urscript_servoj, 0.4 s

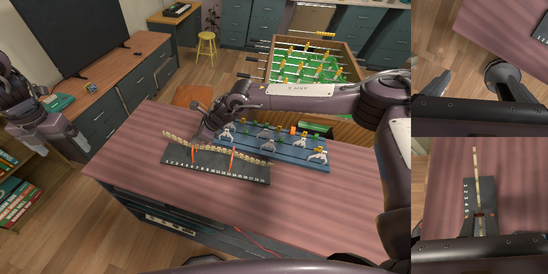R joints 94 32 -111 90 -39 10 -99, 564 -14 146, 17 50 -85, 95 -32 0, 17. L joints 136 58 -136 100 -81 21 124, 471 367 266, 0 0 -100, 0 -100 0, 110. Torso joints 827. Base. Head -7 50. Camera 133 -7 674, 64 -7 -77, -11 -99 0
servoj([1.6454, 0.5519, -1.9414, 1.5678, -0.6834, 0.1702, -1.7307]) # right
rq_move(216) # right
servoj([2.3724, 1.0146, -2.3754, 1.7431, -1.4164, 0.3674, 2.1643]) # left
rq_move(0) # left
set_torso([0.827])
set_base([0.000, 0.000, 0.0000])
set_head([-0.1136, 0.8691])

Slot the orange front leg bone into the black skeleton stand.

servoj([1.6207, 0.5377, -1.9511, 1.5463, -0.6691, 0.1599, -1.7418]) # right
rq_move(255) # right
servoj([2.3716, 1.0127, -2.3750, 1.7416, -1.4164, 0.3686, 2.1642]) # left
set_base([0.000, 0.000, 0.0002])
